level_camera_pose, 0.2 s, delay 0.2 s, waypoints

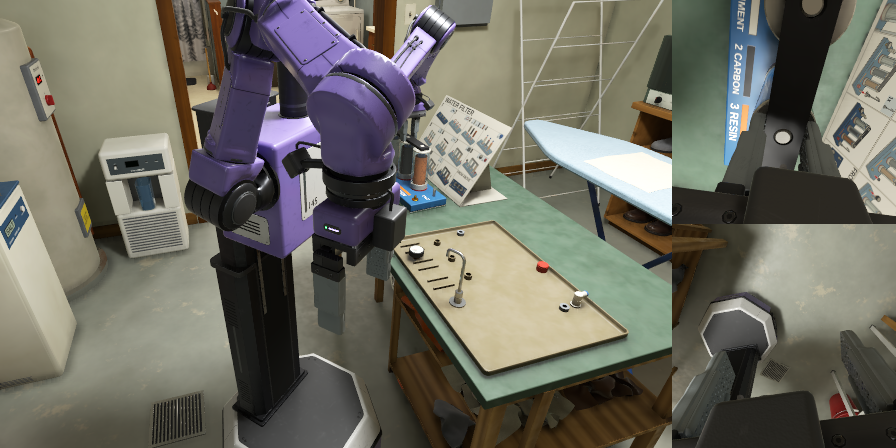R 21 320 385, 0 100 0, -53 0 -85, 94. L 251 542 1500, -1 100 0, 93 1 36, 32. Base. Camera 736, 0 51 86, 100 1 0
R505580346500600500447500415094 L563636625499600500593501536032 B500500500

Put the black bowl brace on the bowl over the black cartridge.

L563636625500600500593500536050
